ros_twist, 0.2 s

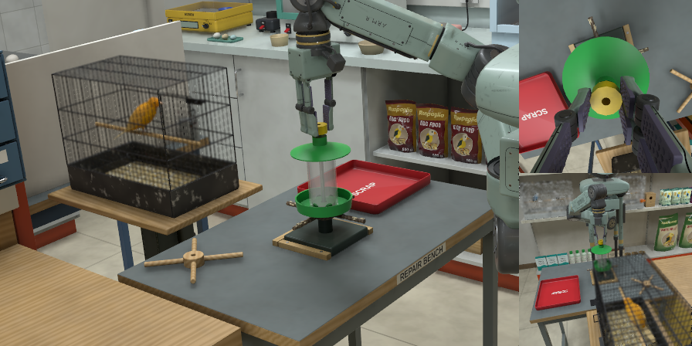R 729 -111 242, 0 0 -100, 27 96 0, 30. Base. Camera -331 1054 701, 69 -65 -33, -71 -70 -9

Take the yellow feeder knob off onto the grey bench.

twist: {linear: {x: 0.001, y: -0.001, z: 0.009}, angular: {x: 0.01, y: 0.00, z: 1.93}}
gripper: {position: 0.020}
cmd_vel: {linear: {x: 0.000, y: 0.000}, angular: {z: 0.00}}
